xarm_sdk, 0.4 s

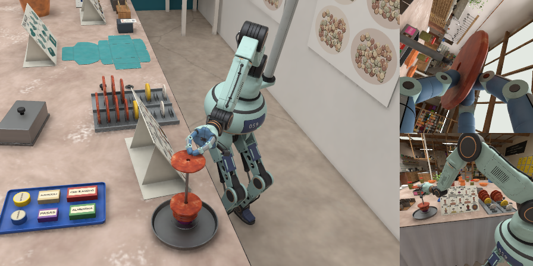R 403 -657 298, 50 -87 3, 0 3 100, 6, tips 0 -16 146, 8 4 145, -6 4 146. Base. Camera 1196 -1258 1060, -65 51 -56, 58 81 6
arm.set_servo_cartesian([402.9, -656.9, 298.2, 88.4, 0.8, 29.9])
arm.set_gripper_position(33)
arm.move_thumb(0.0, -16.5, 146.3)
arm.move_index(7.6, 4.5, 144.8)
arm.move_middle(-5.9, 3.7, 146.1)
base.move(0.0, 0.0, 0.0)

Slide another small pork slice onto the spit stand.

arm.set_servo_cartesian([401.9, -657.2, 288.2, 87.3, 1.7, 29.9])
arm.set_gripper_position(0)
arm.move_thumb(0.0, -7.4, 142.3)
arm.move_index(3.8, 0.5, 142.1)
arm.move_middle(1.0, -5.2, 140.2)
